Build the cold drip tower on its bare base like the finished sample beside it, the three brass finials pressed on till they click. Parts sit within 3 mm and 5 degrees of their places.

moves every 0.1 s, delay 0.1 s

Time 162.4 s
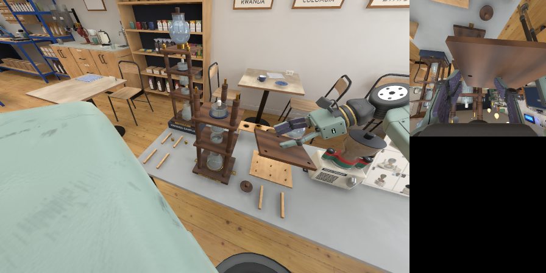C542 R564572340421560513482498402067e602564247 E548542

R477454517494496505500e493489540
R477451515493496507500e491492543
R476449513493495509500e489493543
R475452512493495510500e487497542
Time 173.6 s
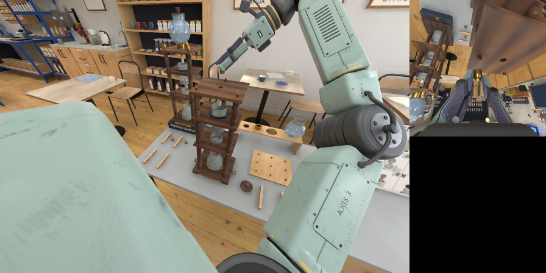C542 R516530376430570509487500401017e571542300 E548542

hold
R506501498
R511503496
R510506496
R504510498
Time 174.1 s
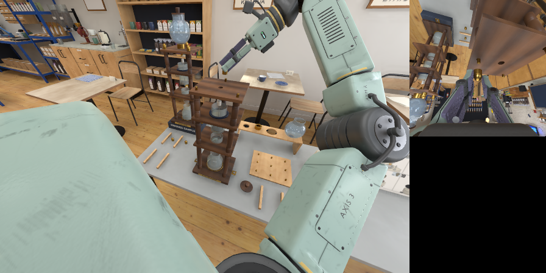C542 R519531375429570510487500401017e573543299 E548542

R501512500
R500512500
R500510500
R499510500
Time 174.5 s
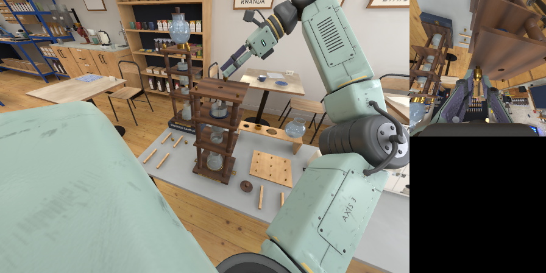C542 R519536375429570509487500401017e576547298 E548542

R499509501e504503497
R498510501
R498513501
R498515501
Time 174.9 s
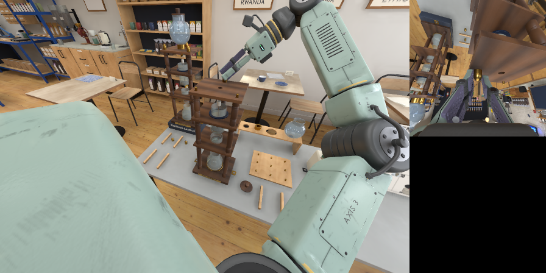C541 R519537375429569510487501401017e577548297 E548542

R498516502
hold
hold
R500510502
R501505502
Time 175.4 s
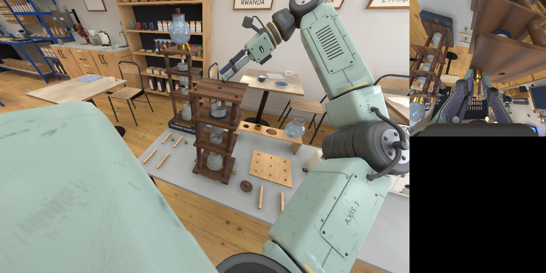C541 R519537375428569511487502401017e578548297 E548542

R501501502
R501497501
R501497500
hold
